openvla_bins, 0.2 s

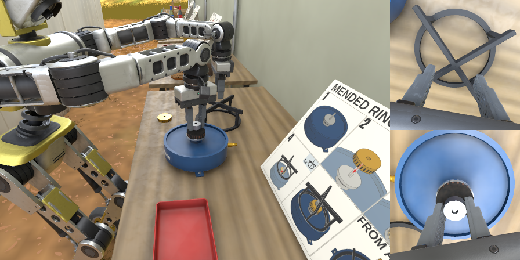R 2 -17 711, 0 86 51, -88 24 -40, 29. L 90 -143 888, 0 86 51, -9 -51 85, 56. Base. Camera 458, -1 -86 -51

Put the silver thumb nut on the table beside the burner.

128 128 128 127 55 85 2 128 128 128 128 128 128 129 128 128 128
